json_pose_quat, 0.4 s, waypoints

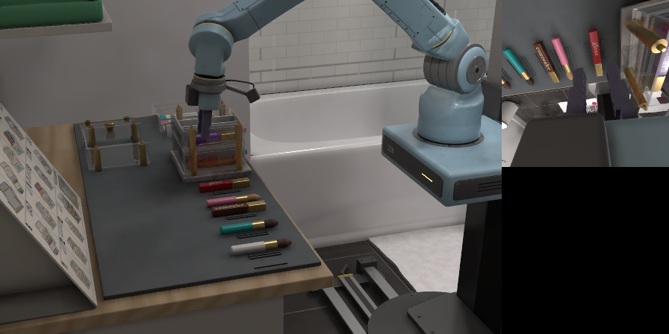R 675 78 151, 12 0 -99, 0 -100 0, 23. Base. Camera 967 1447 665, -25 -89 -39, -96 28 -1
{"arm": {"position": [0.675, 0.078, 0.151], "rotation": [0.000, -0.998, 0.002, -0.059], "gripper": 0.023}, "base": [0.000, 0.000, 0.000]}

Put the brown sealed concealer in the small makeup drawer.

{"arm": {"position": [0.681, 0.196, 0.069], "rotation": [0.004, -0.998, 0.006, 0.068]}}
